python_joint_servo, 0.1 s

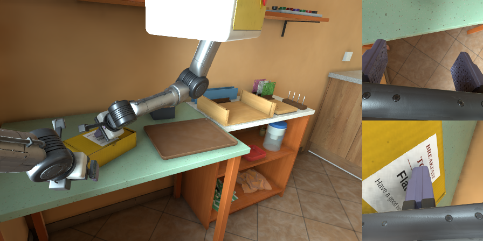R joints 18 8 -77 88 -29 -78 -3, 386 36 84, 74 -6 -67, 66 -6 75, 0. L joints 9 72 -80 122 -17 -19 54, 222 264 118, 39 -51 -77, -80 -61 0, 94. Torso joints 536. Base. Camera -209 522 485, 42 -80 -42, -87 -49 6
right.servo_j([0.307, 0.147, -1.341, 1.544, -0.512, -1.369, -0.050])
right.gripper.move(0.000)
left.servo_j([0.156, 1.250, -1.397, 2.122, -0.302, -0.338, 0.944])
left.gripper.move(0.094)
torso.move(0.536)
base.move(0.000, 0.000, 0.000)

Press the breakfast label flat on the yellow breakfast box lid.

right.servo_j([0.310, 0.153, -1.334, 1.575, -0.500, -1.387, -0.070])
left.servo_j([0.158, 1.250, -1.398, 2.123, -0.299, -0.338, 0.943])
